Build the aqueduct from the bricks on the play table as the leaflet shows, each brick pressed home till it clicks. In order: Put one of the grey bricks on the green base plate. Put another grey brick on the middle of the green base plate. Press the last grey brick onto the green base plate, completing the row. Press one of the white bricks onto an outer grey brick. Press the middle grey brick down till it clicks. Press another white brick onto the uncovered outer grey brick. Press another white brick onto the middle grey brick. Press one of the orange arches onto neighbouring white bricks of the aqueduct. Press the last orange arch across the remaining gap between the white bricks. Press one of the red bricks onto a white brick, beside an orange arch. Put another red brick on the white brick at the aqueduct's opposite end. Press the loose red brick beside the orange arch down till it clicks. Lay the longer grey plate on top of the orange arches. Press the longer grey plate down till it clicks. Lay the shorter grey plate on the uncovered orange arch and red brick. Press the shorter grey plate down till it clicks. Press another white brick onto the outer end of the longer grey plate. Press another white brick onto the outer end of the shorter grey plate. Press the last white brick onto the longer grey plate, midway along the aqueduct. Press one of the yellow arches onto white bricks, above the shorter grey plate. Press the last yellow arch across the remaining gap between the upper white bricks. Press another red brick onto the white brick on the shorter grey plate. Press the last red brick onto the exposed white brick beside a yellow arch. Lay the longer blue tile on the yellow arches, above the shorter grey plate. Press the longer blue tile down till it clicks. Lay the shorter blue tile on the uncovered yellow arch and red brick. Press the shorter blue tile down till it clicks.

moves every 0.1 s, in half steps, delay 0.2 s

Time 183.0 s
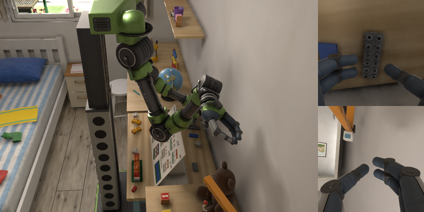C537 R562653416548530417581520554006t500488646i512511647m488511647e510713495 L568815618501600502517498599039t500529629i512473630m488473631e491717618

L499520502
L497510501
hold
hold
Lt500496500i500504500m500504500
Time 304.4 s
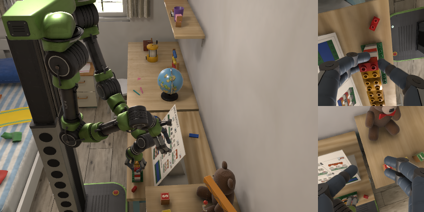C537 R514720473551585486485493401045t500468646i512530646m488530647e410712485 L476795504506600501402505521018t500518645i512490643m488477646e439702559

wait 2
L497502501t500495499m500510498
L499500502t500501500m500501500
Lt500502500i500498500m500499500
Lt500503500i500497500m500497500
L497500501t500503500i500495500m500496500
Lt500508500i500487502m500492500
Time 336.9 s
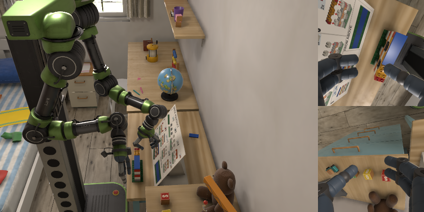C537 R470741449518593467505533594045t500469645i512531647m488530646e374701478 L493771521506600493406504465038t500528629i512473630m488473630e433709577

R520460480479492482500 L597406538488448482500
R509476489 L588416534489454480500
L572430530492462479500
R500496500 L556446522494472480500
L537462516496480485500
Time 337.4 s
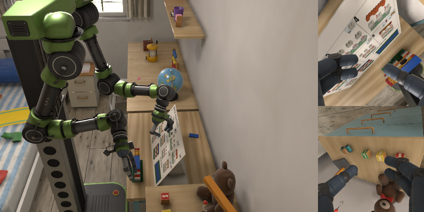C537 R476731444531584455504546589045t500469645i512531647m488530646e374700479 L512753528520598490424509436038t500528629i512473630m488473630e436708580

hold
L505490504498496495500
hold
hold
hold
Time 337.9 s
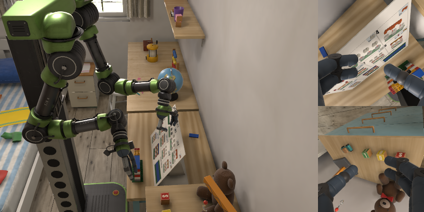C537 R476731444531584455504546589045t500469645i512531647m488530646e374700479 L520746531530595490434513426038t500528629i512473630m488473630e437708581

hold
hold
R495500502
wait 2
R497498501
hold
L497500501
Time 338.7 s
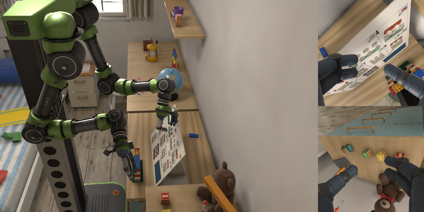C537 R476731444531584455504546589045t500469645i512531647m488530646e373700478 L520746531531595490434513426038t500528629i512473630m488473630e436708582

hold
B502504500
B509514500
B518527500
B524538500
B526542500
B524537500
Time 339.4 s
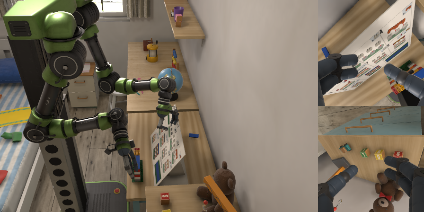C537 R478731447532584456504545589045t500469645i512531647m488530646e377700484 L522745535531595490434514426038t500528629i512473630m488473630e439708587

B517526500
B508511500
B509503500
L487494479 B519501500
B534505500
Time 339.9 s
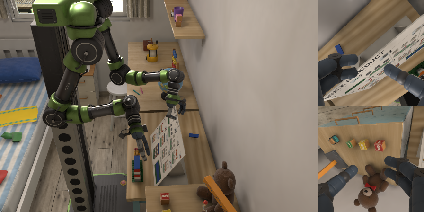C537 R489730469531583454504547588045t500469645i512531647m488530646e385700501 L533746556530595489434512426038t500528629i512473630m488473630e448708604

B545509500
B551512500
B551512500
B545510500
B533507500
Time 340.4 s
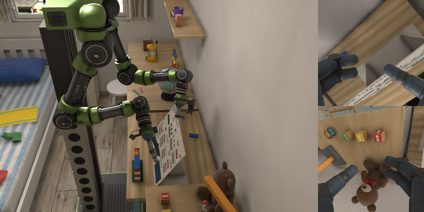C537 R501731468532584455504546589045t500469645i512531647m488530646e403701505 L545745555531595490434514426038t500528629i512473630m488473630e466708608

B518504500
hold
hold
hold
hold
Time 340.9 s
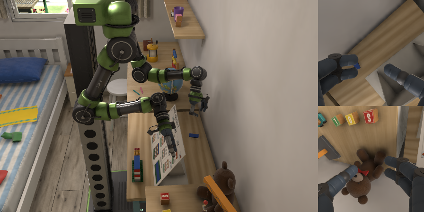C537 R520731475531584455504546589045t500469645i512531647m488530646e416700510 L564746562530595490434513426038t500528629i512473630m488473630e479709613

hold
hold
hold
hold
hold
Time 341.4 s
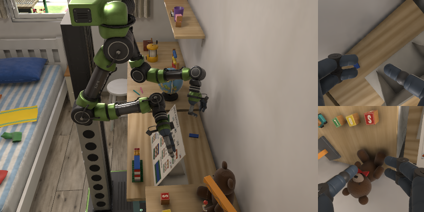C537 R519731475531584455504546589045t500469645i512531647m488530646e417700509 L563746562531595490434513426038t500528629i512473630m488473630e480708612

hold
hold
hold
R499500502 L499500502
R497506501e498508499 L497506501e500508500
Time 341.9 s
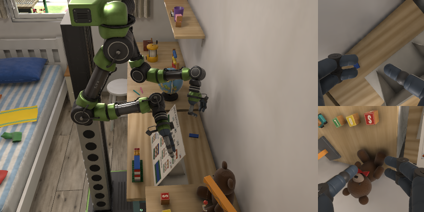C537 R519731475531584455504546589045t500469645i512531647m488530646e417700510 L563746562531595490434513426038t500528629i512473630m488473630e480708613

R496520500e500522500 L496520500e500522500
R496540500e500538500 L496540500e500540500
R497556501e500550500 L497556501e497550501
R499564502e500554500 L499564502e499554502
R499562502e500554500 L499562502e499554502
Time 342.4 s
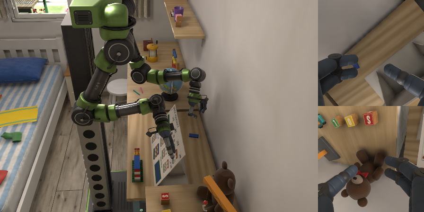C537 R519733475531584455504546589045t500469645i512531647m488530646e417703510 L563748562530595490434513426038t500528629i512473630m488473630e480711613

R497558501e500554500 L497558501e500554500
R497552501e500554500 L497552501e500554500
R497550501e500554500 L497550501e500554500
R497546501e500554500 L497546501e500554500
R497536501e502552501 L497536501e503550499
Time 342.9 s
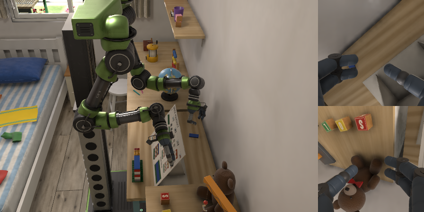C537 R519746475531584455504546589045t500469645i512531647m488530646e417714509 L563761562530595490434513426038t500528629i512473630m488473630e479722613

hold
hold
hold
hold
L496518518501492507500
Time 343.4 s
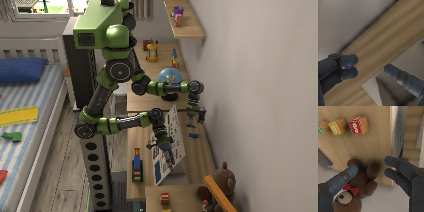C537 R519753475531584455504546589045t500469645i512531647m488530646e417723509 L563768562530595490434513426038t500528629i512473630m488473630e480731613

L495540537504482515500
L494568563504470521500
L492586582504464526500
L490602596502458525500
L490610603501454522500
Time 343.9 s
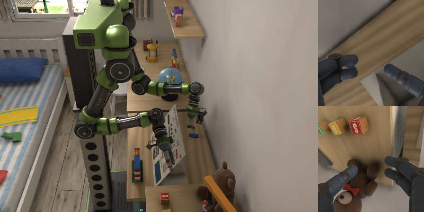C537 R519753475531584455504546589045t500469645i512531647m488530646e417723509 L563775568523597494442509419038t500528629i512473630m488473630e480731614

L491614605499454522500
L492612603499454522500
L496606594498458519500
L501596583497464516500
L511578559497474512500
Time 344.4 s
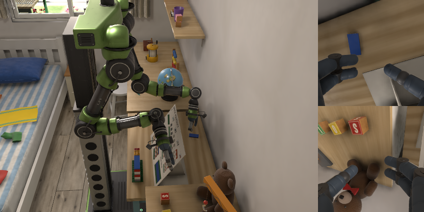C537 R519753475531584455504546589045t500469645i512531647m488530646e417723509 L561796587509600499466502406038t500528629i512473630m488473630e478732619

L516560538499484508500
L520540520
L516526509
L510512502
L504504500
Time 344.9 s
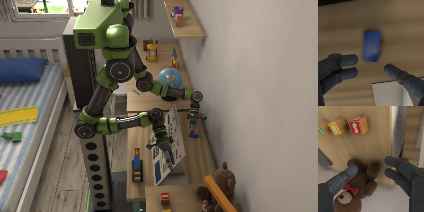C537 R519753475531584455504546589045t500469645i512531647m488530646e417723509 L563812599500600498483498401038t500528629i512473630m488473630e484730621

hold
L500498500500500500500
hold
hold
L498518499
L498534499
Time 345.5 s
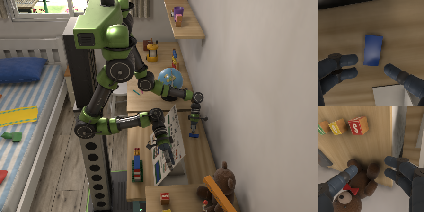C537 R519753475531584455504546589045t500469645i512531647m488530646e417723509 L565813599500600498483498401038t500528629i512473630m488473630e486729621

L498546499
L500542500
L500532500
L500520500
L498510499
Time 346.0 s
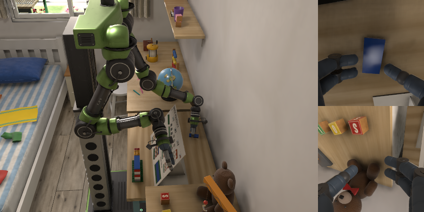C537 R519753475531584455504546589045t500469645i512531647m488530646e417723509 L565820599500600498484498401038t500528629i512473630m488473630e490728621

hold
hold
Lt500496500i500504500m500504500
Lt500495500i500505500m500505500
hold
Lt500495500i500505500m500505500
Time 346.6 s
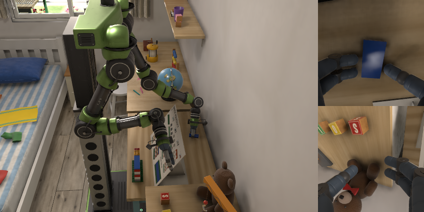C537 R519753475531584455504546589045t500469645i512531647m488530646e417723509 L565822599500600498483498401037t500528629i512474630m488473630e491727621

Lt500495500i500505500m500505500
Lt500495500i500505500m500505500
Lt500499500i500501500m500501500
Lt500498498i500501499m500501499
Lt500497498i500502499m500502499
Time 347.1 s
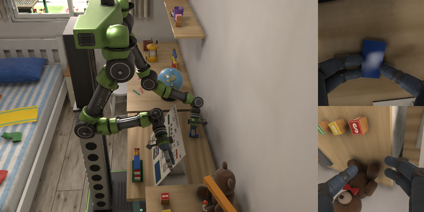C537 R519753475531584455504546589045t500469645i512531647m488530646e417723509 L565822599500600498483498401024t500521630i512480631m488480631e491727621

Lt500496498i500503499m500503499
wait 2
L497496501
L497490501
L497482501
L497474501
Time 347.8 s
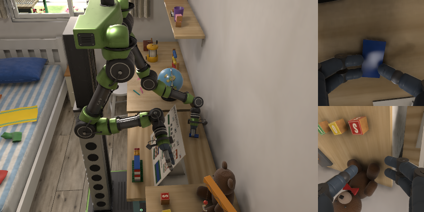C537 R519753475531584455504546589045t500469645i512531647m488530646e417723509 L565822599500600498483498401021t500519628i512481630m488481630e491727621

L489474500
L480472500
L460464506500502500500
L438452517500504500500
L410450541500506500500
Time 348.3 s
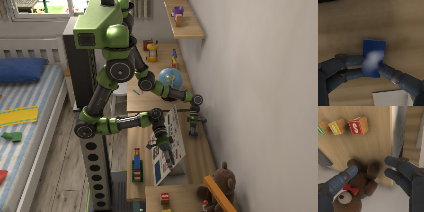C537 R519753475531584455504546589045t500469645i512531647m488530646e417723509 L563817599500600498484498401021t500519628i512481630m488481630e487729621

L389450565500510500500
L375456581500512500500
L374460582499512502500t500496499i500503499m500502499
L382466570499510502500
L393470556499510502500
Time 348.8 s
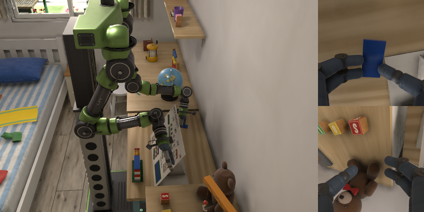C537 R519753475531584455504546589045t500469645i512531647m488530646e417723509 L544807609500600498478498403021t500519628i512481630m488481630e466734623

L404474541
L413476529500508500500
L422478518
L429480508500506500500
L432480496501506503500
